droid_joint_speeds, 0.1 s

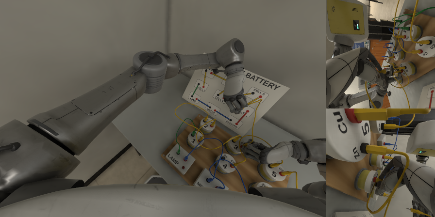R joints 38 107 -108 124 6 44 -48, 320 -356 88, 65 52 -56, -63 78 0, 0, tips 18 39 121, 19 60 121, 7 49 67, -11 47 61. L joints 90 -7 -83 40 -33 97 11, 413 -303 229, -41 -62 -67, 84 -55 0, 0, tips 18 -39 121, 19 -61 123, 7 -48 67, -11 -47 60. Torso joints 778. Base. Camera 126 0 617, 59 2 -81, 4 -100 0

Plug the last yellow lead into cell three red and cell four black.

[0.00, 0.00, 0.00, 0.00, 0.00, 0.00, 0.00, 1.00, -0.010, -0.090, 0.057, -0.026, 0.083, 0.065, 0.000, -0.006, 0.025, 0.000, -0.003, 0.019, 0.00, 0.00, 0.00, -0.01, 0.00, 0.00, 0.00, 1.00, 0.000, 0.000, 0.000, 0.000, 0.000, 0.000, 0.000, 0.000, 0.000, 0.000, 0.000, 0.000, 0.000, 0.000, 0.000, 0.00]
